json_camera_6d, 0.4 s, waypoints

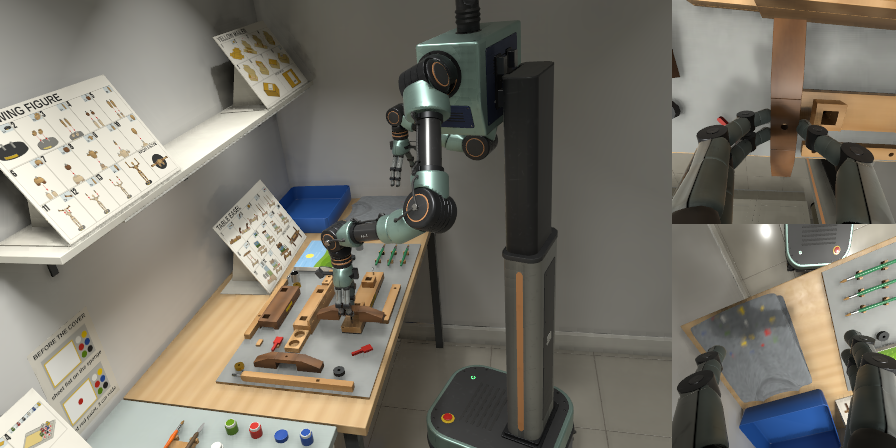R 260 -184 2087, 15 89 42, -56 43 -70, 126, tips 0 -75 146, 12 74 147, -12 74 147. L 39 243 1603, 15 89 42, 29 -45 85, 24, tips 0 22 145, 12 -20 146, -12 -20 146. Base. Camera 992, -15 -89 -42
{"right": {"position": [0.260, -0.184, 2.087], "rotation": [0.812, 0.133, -0.569, -0.565, 0.430, -0.705], "gripper": 0.126, "thumb": [0.000, -0.075, 0.146], "index": [0.012, 0.074, 0.147], "middle": [-0.012, 0.074, 0.147]}, "left": {"position": [0.039, 0.243, 1.603], "rotation": [-0.945, 0.003, 0.326, 0.291, -0.448, 0.846], "gripper": 0.024, "thumb": [0.000, 0.022, 0.145], "index": [0.012, -0.020, 0.146], "middle": [-0.012, -0.020, 0.146]}, "base": [0.000, 0.000, 0.000]}

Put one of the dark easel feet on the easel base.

{"right": {"position": [0.259, -0.184, 2.087], "rotation": [0.812, 0.134, -0.568, -0.565, 0.429, -0.705], "gripper": 0.126, "thumb": [0.000, -0.075, 0.146], "index": [0.012, 0.074, 0.147], "middle": [-0.012, 0.074, 0.147]}, "left": {"position": [0.041, 0.245, 1.607], "rotation": [-0.944, 0.009, 0.329, 0.291, -0.448, 0.846], "gripper": 0.009, "thumb": [0.000, 0.005, 0.139], "index": [0.012, -0.007, 0.141], "middle": [-0.012, -0.007, 0.141]}, "base": [0.000, 0.000, 0.000]}
